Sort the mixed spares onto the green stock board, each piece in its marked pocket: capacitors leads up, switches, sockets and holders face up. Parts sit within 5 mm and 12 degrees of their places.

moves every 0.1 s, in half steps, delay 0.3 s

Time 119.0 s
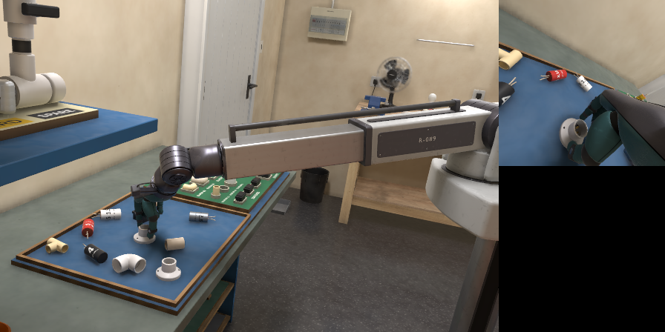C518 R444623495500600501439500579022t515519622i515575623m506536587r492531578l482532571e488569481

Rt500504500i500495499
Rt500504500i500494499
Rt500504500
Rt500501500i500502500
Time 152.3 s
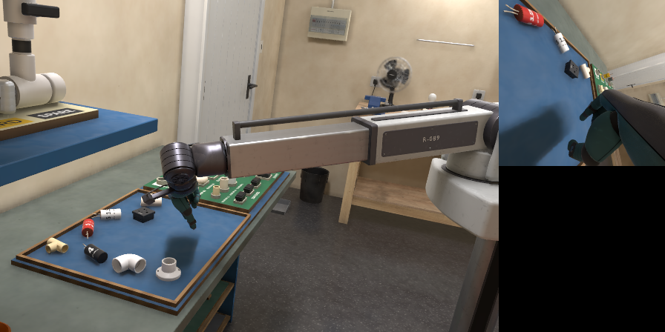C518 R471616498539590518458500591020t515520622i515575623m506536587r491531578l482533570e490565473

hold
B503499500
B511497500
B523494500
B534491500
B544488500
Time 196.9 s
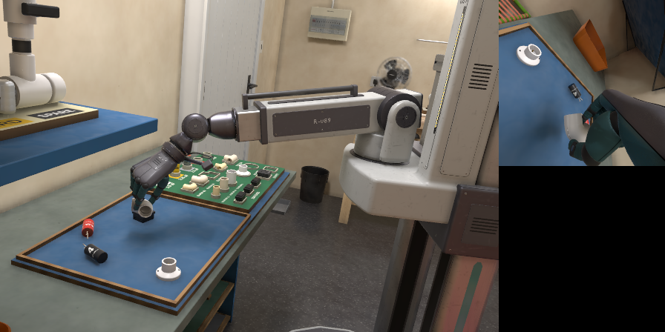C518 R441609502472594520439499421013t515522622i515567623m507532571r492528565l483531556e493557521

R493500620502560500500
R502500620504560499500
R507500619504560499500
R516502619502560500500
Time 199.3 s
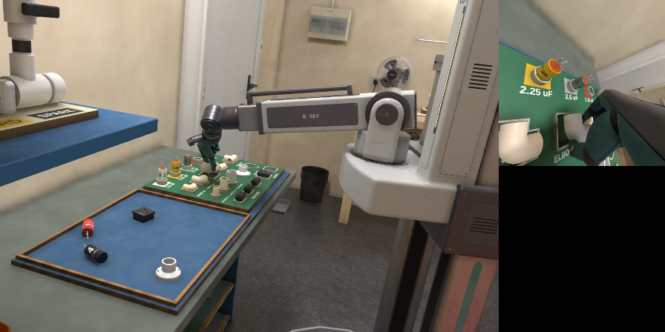C518 R474616613531594516454500589013t515522622i515567623m507533570r492529564l483531556e497562574

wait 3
R498502500504498499500
R496504503510498498500
R495508503510498498500
R494512501
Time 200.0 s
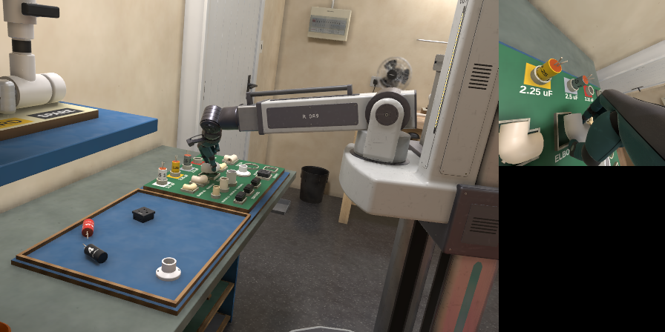C518 R474616613531594516455500589013t515522622i515567623m507533570r492529564l483531556e497562573

R498512500
R498512500
R498512500
R498510500
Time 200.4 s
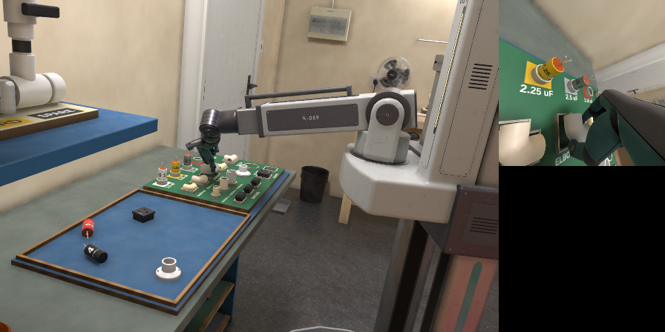C518 R474617613531593521454495589013t515522622i515567623m507533570r492529564l483531556e497565572

hold
hold
hold
R500500500500498500500t501507499i501493499
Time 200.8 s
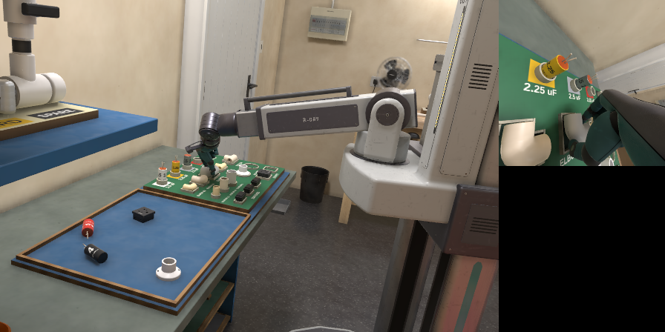C518 R474620613531593521454495589013t515522622i515567623m507533570r492529564l483531556e497567572

Rt500501500i500501500r500500501
Rt500499500r500500501
Rr500500499
Rt500499500i500501500r500500499
Rt500499500
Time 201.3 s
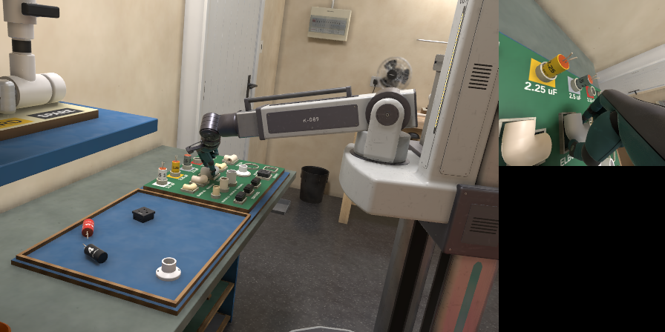C518 R474620613531593521453495588014t515521622i515568623m507533570r492529565l483531556e497567572

Rt500495500i500505500m500500501r500500501
R498498500t500492500i500511500m500502505r500500504l499501504
R498486498t500490500i500513500m500501510r499502509l499500506
R495470493500504502500i500511500m500500509l499500510
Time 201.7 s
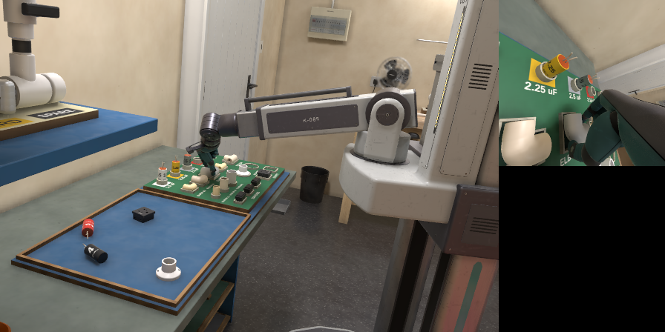C518 R474620613531593521453495588016t515520622i515569623m507533570r492529565l483531557e497567572

R486460472497512505500t500497500m499502509r499502507l500501507
R477456445494520509500m499502507r500501505l500501506
R465466419493528516500r500501503l500501502
R457478398492534520500m500501503l500500502
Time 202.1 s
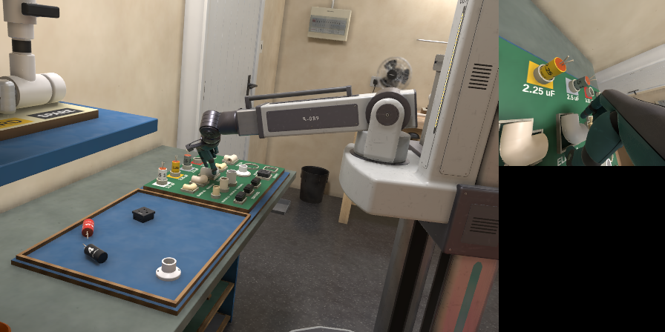C518 R474617613531593521454495589033t515510622i515582623m507534579r492530573l482531563e497564571

R453490389492538520500l500500503
R453496387492540522500
R453500385492540522500
R453500385495538524500
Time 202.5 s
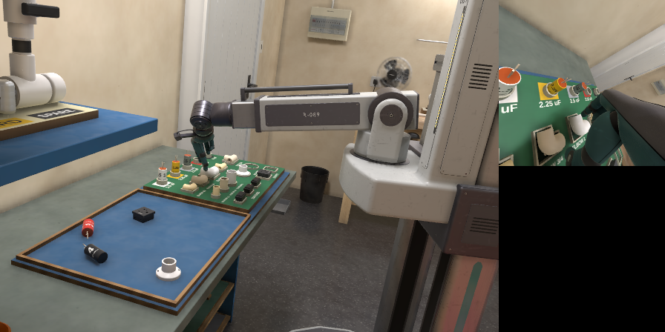C518 R467610597523596512472495596036t515510622i515585623m506536586r491531577l482532568e490557560

R453500385496538523500
R454502385498540523500
R452502383498540523500
R452502383501538524500
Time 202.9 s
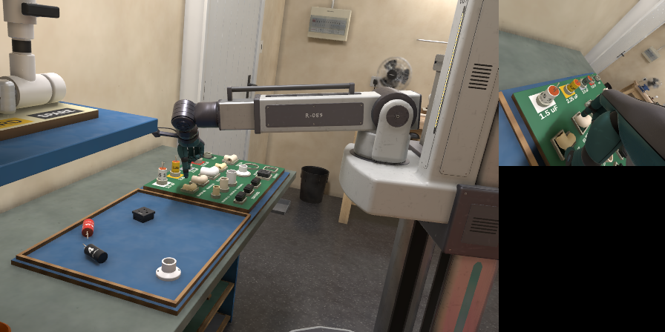C518 R457609573509600504500496600036t515510622i515585623m506536586r491532578l482532570e481556542

R452502383503538524500
R454504385504538522500
R459514396506534519500
R464526411505528517500
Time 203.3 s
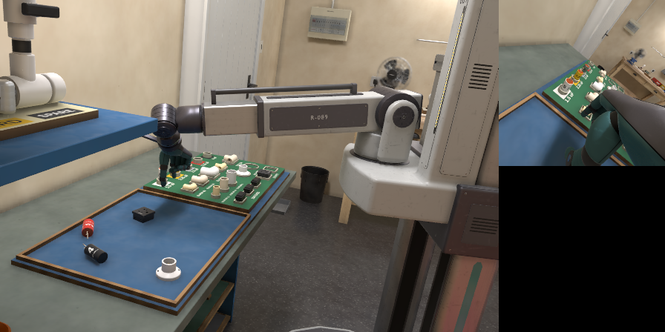C518 R449609551495600503525498597036t515510622i515585623m506536586r491532578l482532570e471556522

R474536444502518512500
R486538472501510504500
R495526493
hold
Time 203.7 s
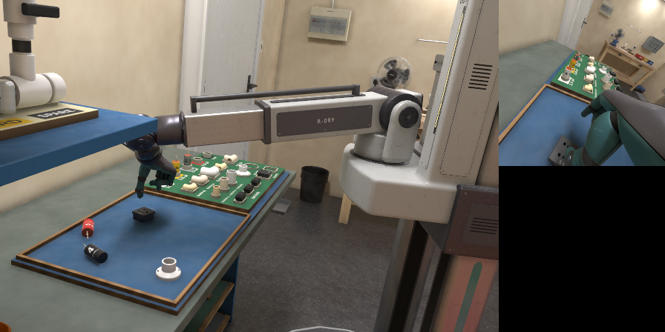C518 R439611527480597512550499586036t515510622i515585623m506536586r491532578l482532570e461560502

R500500502
hold
hold
hold
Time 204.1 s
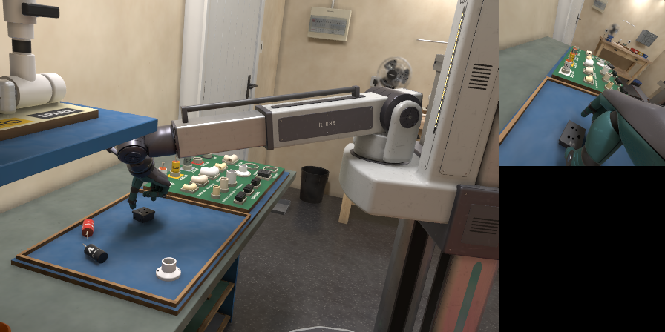C518 R437617523479597514554500584036t515510622i515585623m506536586r491532578l482532570e459565498

hold
R499498504
hold
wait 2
R498512502500500502500
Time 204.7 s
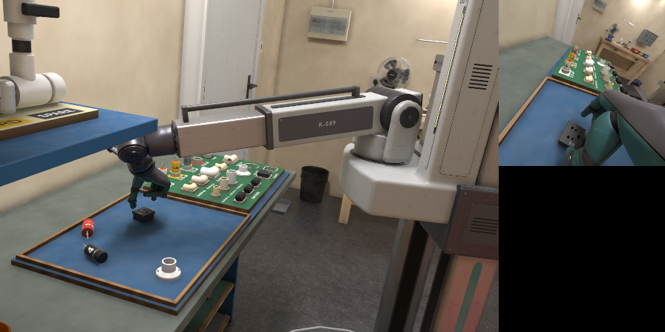C518 R437616523479597513554500584036t515510622i515585623m506536586r491532578l482532570e459564498

R498524502
R500532502
R500536502
R498532502
R498524502
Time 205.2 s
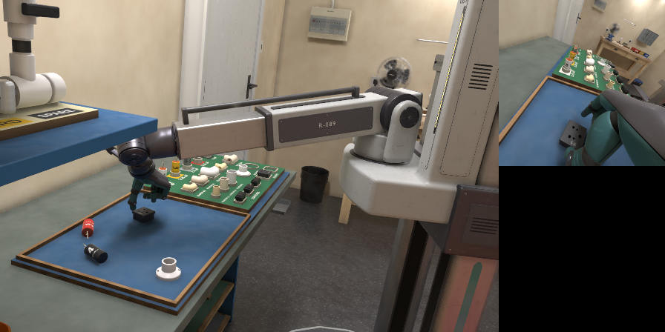C518 R437619523478597514554500584036t515510622i515585623m506536586r491532578l482532570e459566498

hold
R500504502
hold
hold
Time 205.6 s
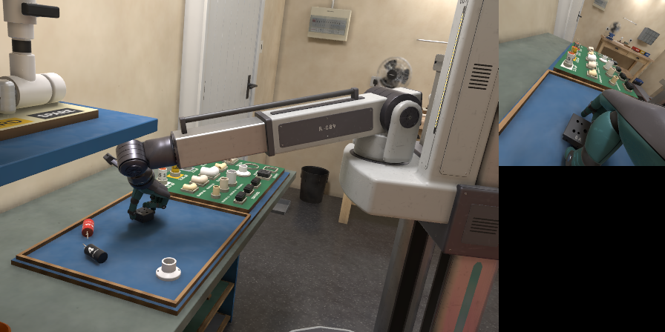C518 R437625523478597514554500584036t515510622i515585623m506536586r491532578l482532570e459572498

Rt500501500i500498500
Rt500505500i500495500
Ri500495500
Ri500494500
Ri500493500
Rt500501500
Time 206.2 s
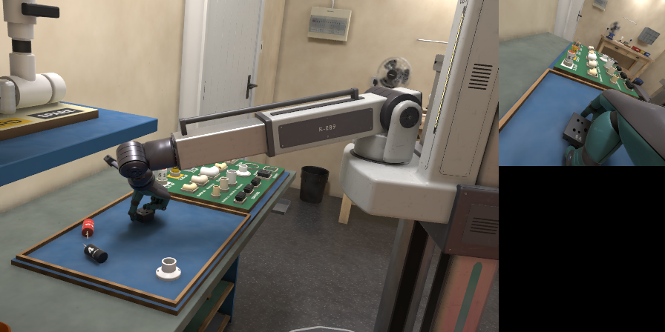C518 R437626523478597514554500584032t515512622i515581623m506536586r491532578l482532570e459572498

Rt500502500i499495500
Rt500503500i499496500
Rt500503500i500496500
Rt501502500i501497500
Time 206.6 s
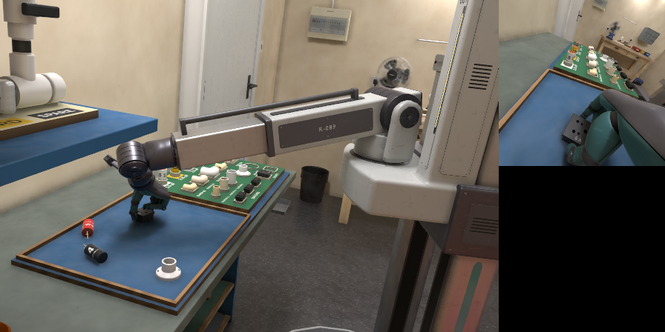C518 R437626523478597514554500584025t515515622i515574623m506536586r491532578l482532570e459572498

Rt501507499i501493499m500499498r500499498l501500499
Rt501512498i501488498m500498496r500499496l501499496
R498498502i501488498m500498496l502499496
R498486502t500513497i501488498m500498496r500499496l502499496
R499468504m500498496r500499496l502500496
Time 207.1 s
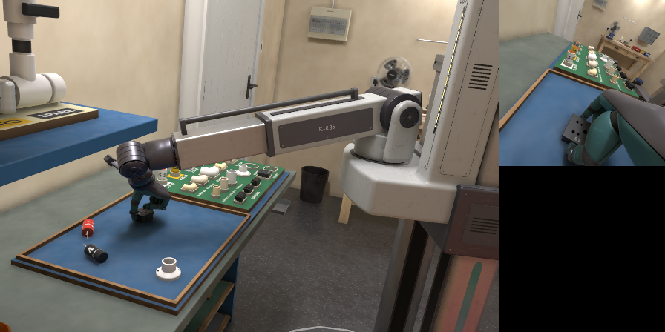C518 R437626523478597514554500584023t515516622i515572623m506536586r491532578l482532570e459572498

R502444508500498500500m500499496r500499496l501499496
R503424514500494500500t501513498m500499496r500499496l501499496
R504410532500484500500m500499496r500499496l500500496
R506406552500476500500m500499496r500499496
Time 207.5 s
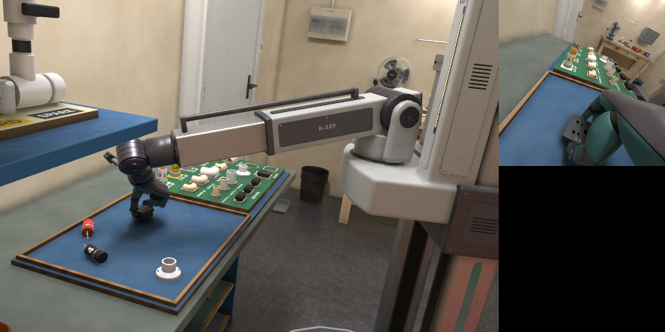C518 R437623523478597514554500584020t515517622i515571623m507533581r492530573l483531564e459570499

R511426573500468500500m500499496r500499496
R514454591500460500500m500499496r500500496l500501498
R515478607502456500500
R517492615502454502500m500500497r500500496
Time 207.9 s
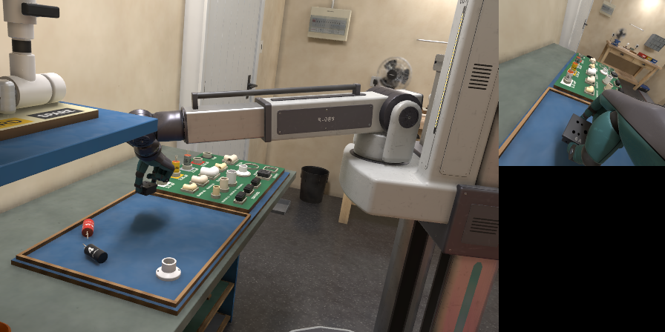C518 R438605529477597511545500589020t515517622i515571623m507532576r492529569l483530559e464554504

R516500619502456502500
R516500621500458502500
R516500623500460502500m500501499
R516500623500462502500
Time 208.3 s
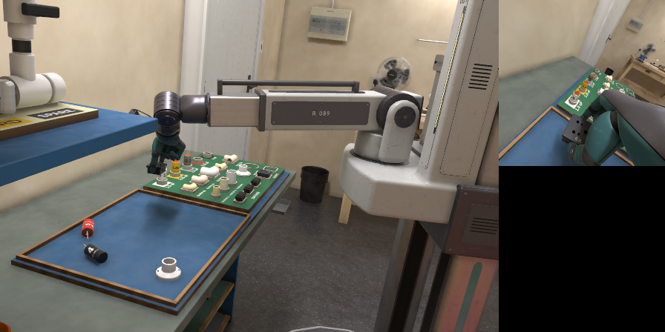C518 R441599550475597504516500599019t515517622i515571623m507531572r492529566l483531557e477549523

R518502621502466502500
R518502623502468502500
R520502622502470500500
R524500622500472500500
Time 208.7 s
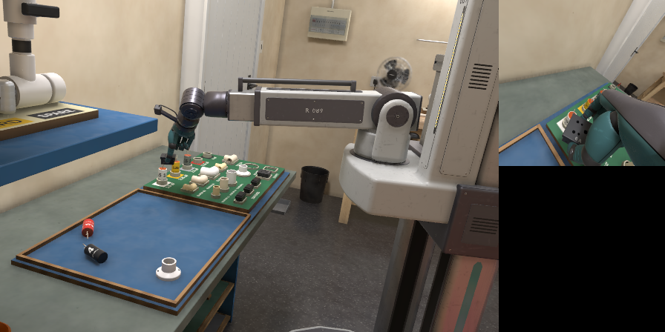C518 R444598574475597496487501599019t515517622i515571623m507532570r492529564l483531557e489548547

R532500618500474502500
R540502616500476502500
R549502611502476502500
R556500607502476500500
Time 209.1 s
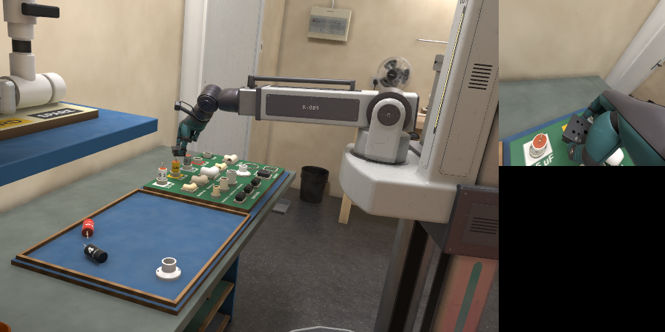C518 R449599599477597490465501594020t515517622i515571623m507532570r492529564l483531557e497548571

R567500601502476500500
R576502593500478500500
R584502583500476500500
R591500576502476500500
